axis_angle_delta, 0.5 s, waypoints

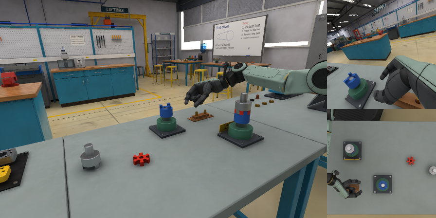R 665 367 98, -39 69 -61, 88 48 -2, 22, tips 19 27 149, 20 85 150, 8 52 89, -13 48 79. Camera -106 624 336, 94 -15 -31, -17 -99 -4

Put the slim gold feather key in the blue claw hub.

position: 4.4 -10.1 -2.6; rotation: -0.07 0.07 -0.99 12.8; gripper: 0.7; thumb: 0.0 0.9 -0.1; index: 0.1 -0.9 -0.1; middle: 0.0 0.0 0.0; ring: 0.0 0.0 0.0
